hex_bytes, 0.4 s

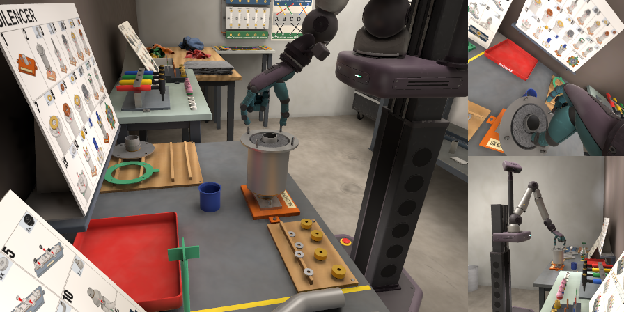R 76 252 736, 0 100 0, -99 0 -11, 49, tips 15 1 124, 15 86 121, 6 44 74, -10 40 66, -21 39 60. Base. Camera 469, 1 42 91, 100 -2 0

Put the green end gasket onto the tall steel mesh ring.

5C2C1282D8057FF7B5AFC80C8897AD8077AA7C88008007F48038027EB800800800800800800
